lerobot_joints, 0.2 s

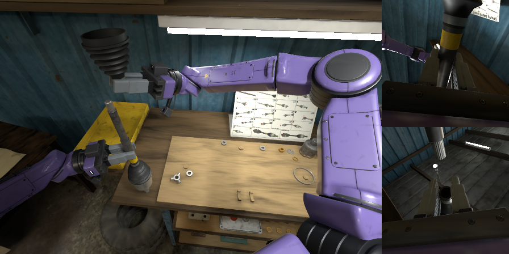R joints 129 36 45 94 82 -83 -95, 497 -15 515, -18 94 30, -98 -19 0, 22. L joints 83 47 80 94 23 -61 -94, 491 10 290, -15 -99 1, 99 -15 1, 25. Torso joints 834. Base. Head -23 45. Camera 125 -32 713, 65 -28 -71, -40 -92 0
{"right_j1.pos": 129.0, "right_j2.pos": 36.1, "right_j3.pos": 45.0, "right_j4.pos": 94.3, "right_j5.pos": 82.2, "right_j6.pos": -82.7, "right_j7.pos": -94.7, "right_grip.pos": 24, "left_j1.pos": 82.9, "left_j2.pos": 46.8, "left_j3.pos": 79.9, "left_j4.pos": 94.1, "left_j5.pos": 22.9, "left_j6.pos": -60.9, "left_j7.pos": -93.7, "left_grip.pos": 26, "t1.pos": 834.0, "forward.pos": 0.0, "left.pos": 0.0, "turn_left.pos": 0.0, "pan.pos": -23.4, "tilt.pos": 45.0}

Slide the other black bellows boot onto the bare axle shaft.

{"right_j1.pos": 128.6, "right_j2.pos": 34.5, "right_j3.pos": 45.3, "right_j4.pos": 94.6, "right_j5.pos": 83.1, "right_j6.pos": -81.0, "right_j7.pos": -96.7, "right_grip.pos": 21, "left_j1.pos": 82.8, "left_j2.pos": 46.7, "left_j3.pos": 79.8, "left_j4.pos": 94.0, "left_j5.pos": 22.8, "left_j6.pos": -61.0, "left_j7.pos": -93.5, "left_grip.pos": 15, "t1.pos": 834.3, "forward.pos": 0.1, "left.pos": 0.0, "turn_left.pos": 0.0, "pan.pos": -23.3, "tilt.pos": 45.0}
